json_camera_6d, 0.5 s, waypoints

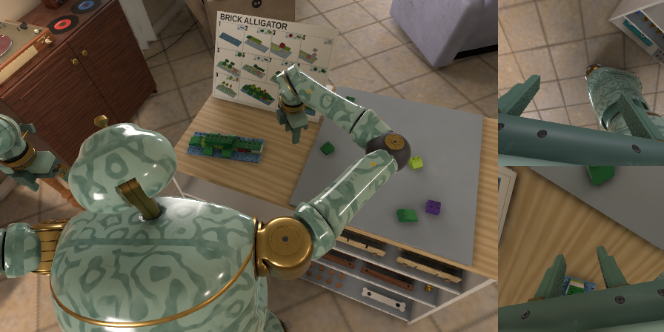R 134 -100 993, 10 55 83, 32 77 -55, 44. L -505 52 835, 11 56 82, 99 -2 -12, 110. Base. Camera 857, -11 -56 -82
{"right": {"position": [0.134, -0.100, 0.993], "rotation": [0.943, -0.317, 0.097, 0.317, 0.775, -0.547], "gripper": 0.044}, "left": {"position": [-0.505, 0.052, 0.835], "rotation": [0.048, -0.827, 0.560, 0.993, -0.020, -0.116], "gripper": 0.110}, "base": [0.000, 0.000, 0.000]}

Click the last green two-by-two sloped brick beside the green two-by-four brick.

{"right": {"position": [0.238, -0.085, 0.988], "rotation": [0.849, -0.481, 0.218, 0.519, 0.681, -0.517], "gripper": 0.044}, "left": {"position": [-0.506, 0.052, 0.835], "rotation": [0.048, -0.827, 0.560, 0.993, -0.020, -0.115], "gripper": 0.110}, "base": [0.000, 0.000, 0.000]}
